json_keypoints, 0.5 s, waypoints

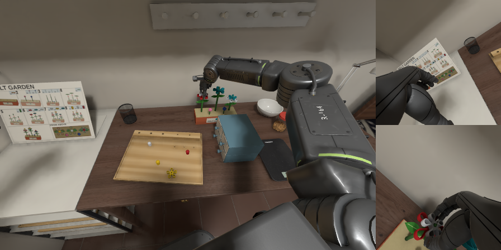R 687 -329 192, 0 0 -100, 97 -24 0, 37, tips 12 14 105, 20 64 106, 5 64 106, -8 34 53, -18 33 48. L 459 336 353, 0 0 -100, -100 0 0, 81, tips 13 10 103, 18 -89 104, 3 -90 105, -11 -90 102, -24 -88 86. Base. Head -21 46. Camera 129 -28 593, 65 -25 -72, -35 -93 0
{"right": {"points": [687.4, -329.1, 311.5, 659.4, -322.4, 191.6, 715.0, -336.4, 191.5], "thumb": [12.2, 14.0, 104.8], "index": [19.8, 63.7, 105.7], "middle": [5.1, 64.2, 105.8], "ring": [-8.3, 34.1, 53.2], "little": [-18.1, 33.2, 48.2]}, "left": {"points": [459.0, 336.2, 473.0, 408.4, 336.0, 353.1, 509.0, 336.1, 352.9], "thumb": [12.6, 10.4, 103.3], "index": [17.7, -89.1, 104.2], "middle": [3.4, -89.5, 105.2], "ring": [-10.5, -90.1, 102.1], "little": [-23.7, -87.9, 85.7]}, "base": [0.0, 0.0, 0.000], "head": [-0.363, 0.800]}

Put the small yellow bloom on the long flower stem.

{"right": {"points": [687.5, -329.1, 311.5, 653.0, -320.8, 191.5, 721.5, -338.1, 191.5], "thumb": [12.2, 7.7, 104.8], "index": [19.8, 71.2, 105.7], "middle": [5.1, 70.7, 105.6], "ring": [-8.3, 34.1, 55.4], "little": [-17.3, 33.2, 50.1]}, "left": {"points": [458.9, 336.2, 472.9, 408.4, 336.1, 353.0, 509.0, 336.2, 352.9]}, "base": [0.2, 0.0, 0.000]}
